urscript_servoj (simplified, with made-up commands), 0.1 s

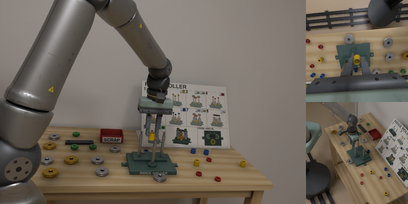R joints 12 18 10 108 -4 55 -47, 506 -32 991, 0 0 -100, -72 69 0, 20. Torso joints 493. Base. Camera -213 -494 1319, 81 53 -25, 57 -81 12
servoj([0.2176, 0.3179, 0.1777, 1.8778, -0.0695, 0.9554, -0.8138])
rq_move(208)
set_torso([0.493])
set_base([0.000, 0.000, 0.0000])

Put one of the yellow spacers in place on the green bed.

servoj([0.2134, 0.3558, 0.1749, 1.8048, -0.0749, 0.9880, -0.8133])
rq_move(233)
